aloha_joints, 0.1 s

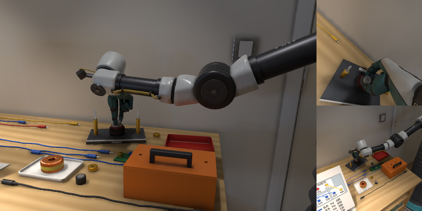R joints 58 21 37 -25 -87 80, 571 -552 888, 0 0 -100, -12 -99 0, 21, tips 15 28 125, 24 64 126, 7 65 126, -10 40 66, -21 39 60. Torso joints 322. Base. Camera 454 262 1138, -4 -97 -23, -100 3 3
[1.010, 0.371, 0.647, -0.432, -1.515, 1.392, 0.22, 0.015, 0.028, 0.125, 0.024, 0.064, 0.126, 0.007, 0.065, 0.126, -0.010, 0.040, 0.066, -0.021, 0.039, 0.060, 0.322, 0.000, 0.000, 0.000]

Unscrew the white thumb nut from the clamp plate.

[0.920, 0.394, 0.810, -0.366, -1.500, 1.250, 0.05, 0.016, 0.040, 0.122, 0.023, 0.059, 0.124, 0.006, 0.057, 0.123, -0.010, 0.040, 0.064, -0.021, 0.039, 0.058, 0.322, 0.000, 0.000, 0.000]
